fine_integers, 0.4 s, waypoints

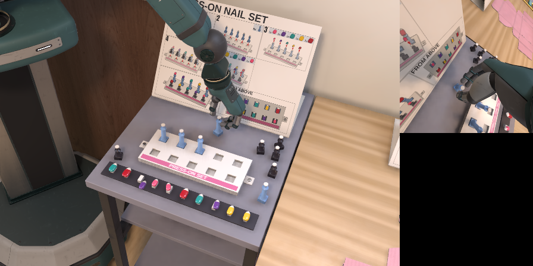R 437 449 52, -39 -12 -91, 79 46 -41, 23, tips 15 28 124, 24 66 126, 6 65 126. Base. Camera 1100 -26 828, -59 37 -72, 51 86 2
43726,44861,5230,-14348,-24292,4538,2278,1529,2773,12447,2409,6575,12572,637,6527,12569,0,0,0

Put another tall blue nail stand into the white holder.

43770,44889,3990,-14359,-24304,4511,821,1536,3447,12448,2415,5564,12582,637,5608,12579,35,0,0
